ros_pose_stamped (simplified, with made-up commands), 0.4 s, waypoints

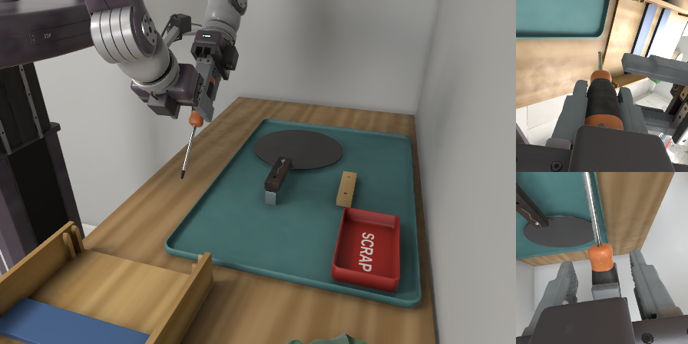R 399 -65 206, 0 71 -71, -100 -3 -3, 55. L 399 -22 209, 1 -71 -70, 3 -70 71, 30. Base. Camera 714 -661 456, -26 83 -49, 95 30 0
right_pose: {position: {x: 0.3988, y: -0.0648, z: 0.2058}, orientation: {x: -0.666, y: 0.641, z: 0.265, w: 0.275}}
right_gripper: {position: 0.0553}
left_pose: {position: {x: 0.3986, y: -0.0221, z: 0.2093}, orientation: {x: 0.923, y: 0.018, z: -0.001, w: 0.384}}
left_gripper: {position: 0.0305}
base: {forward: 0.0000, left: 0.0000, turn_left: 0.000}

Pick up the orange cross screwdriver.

right_pose: {position: {x: 0.4162, y: -0.0983, z: 0.2267}, orientation: {x: -0.831, y: 0.423, z: 0.167, w: 0.319}}
left_pose: {position: {x: 0.4133, y: -0.0102, z: 0.2219}, orientation: {x: 0.942, y: 0.030, z: -0.005, w: 0.334}}
left_gripper: {position: 0.0207}
base: {forward: -0.0002, left: -0.0001, turn_left: 0.000}
